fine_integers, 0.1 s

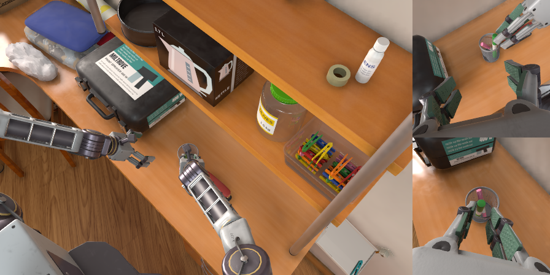R 575 266 874, 33 51 -79, 73 -67 -12, 32. L 471 395 933, 60 -16 -78, -26 -97 0, 97. Camera 224 -195 2095, 33 35 -87, 72 -70 -1
57512,26610,87400,-24748,-10194,-7499,3231,47052,39467,93263,28629,-3794,10029,9749

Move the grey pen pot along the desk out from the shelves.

57465,26627,88106,-24753,-10195,-7521,3233,47041,39479,93263,28626,-3793,10030,9750
